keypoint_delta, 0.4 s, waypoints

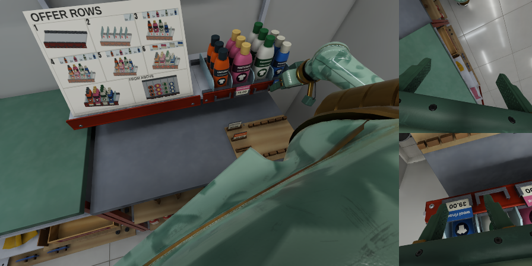R 301 452 504, -14 85 50, -97 0 -26, 60. L -474 106 -103, -1 100 0, -40 0 -92, 110. Base. Head -41 56. Camera 1456, 0 83 55, 100 0 0

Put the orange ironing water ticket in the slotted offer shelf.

R399595408511498505492499500 L500500500 B500500500
